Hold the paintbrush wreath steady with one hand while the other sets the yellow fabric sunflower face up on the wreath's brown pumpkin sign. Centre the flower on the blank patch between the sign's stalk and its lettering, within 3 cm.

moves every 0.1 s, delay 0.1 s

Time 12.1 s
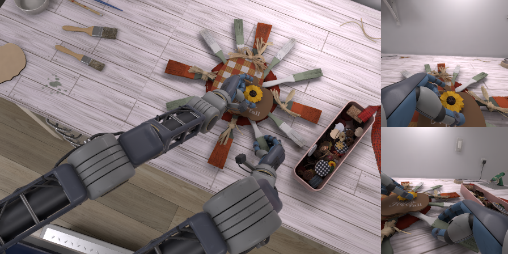C572 R557769323476571566591491541019t513523604i518555606m503554605r490549602e525663264 L548757358575566502502500400045t513500605i513421605m505463562r491466555e463679289

L474467499e486453506
L471471498
L475479498
L483487499
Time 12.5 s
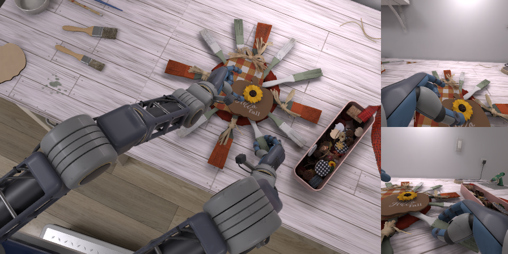C572 R557769323476571567591491541019t513523604i518555606m503554605r490549602e525663264 L537746358575566502502500400045t513500605i513421605m505463562r491466555e456661291

L492494499
hold
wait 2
Rt500505499i500496499m500499500
Rt501500500i500499500m500499500
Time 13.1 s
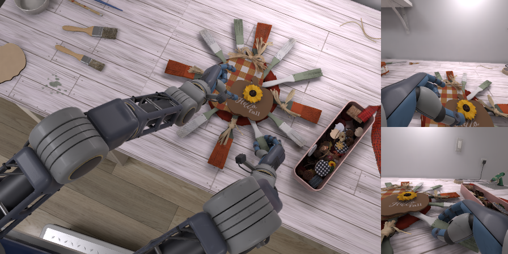C572 R557769323476571566591491541022t513521605i518556606m503555605r490549602e525663264 L535744358575566502502500400045t513500605i513421605m505463562r491466555e455659292

Rt500498500i500502500m500502500r500502500
Rt500496500i500504500m500504500r500504500
Rt500491500i500510500m500509500r500516500
R500499500t500492500i500510500m500509500r500516500
Rt500496500i500506500r500514500
Rr500509499
